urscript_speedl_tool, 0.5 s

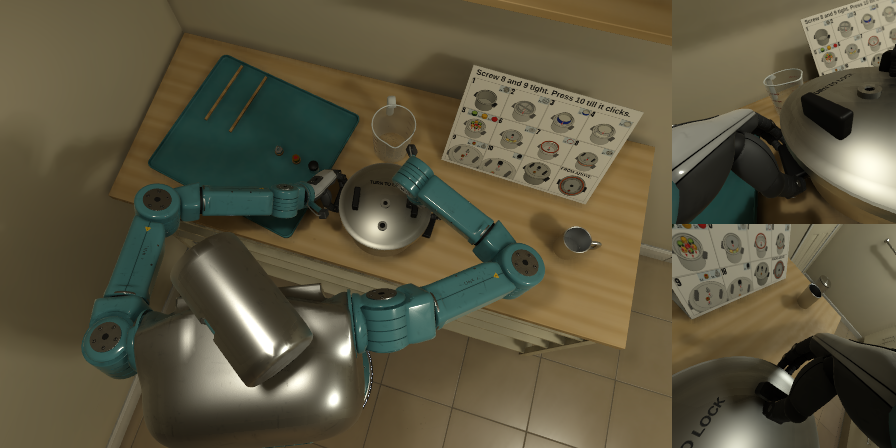R 159 1228 427, -28 96 8, 93 29 -23, 49, tips 13 13 124, 23 77 125, 6 78 125. L -52 1287 484, 41 90 -13, -31 1 -95, 54, tips 14 -13 124, 21 -81 126, 4 -82 126. Base. Camera 1395, -5 95 30, 100 5 0

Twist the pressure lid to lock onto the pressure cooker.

speedl(in_tool([-0.023, -0.001, 0.001, 0.01, 0.08, 0.22]), a=5) # right
rq_move(163) # right
set_thumb([0.004, 0.001, 0.001]) # right
set_index([0.000, 0.000, 0.000]) # right
set_middle([0.000, 0.000, 0.000]) # right
speedl(in_tool([-0.001, 0.000, 0.001, 0.00, 0.00, 0.00]), a=5) # left
rq_move(150) # left
set_thumb([0.000, 0.000, 0.000]) # left
set_index([0.000, 0.000, 0.000]) # left
set_middle([0.000, 0.000, 0.000]) # left
set_base([0.000, 0.000, 0.000])
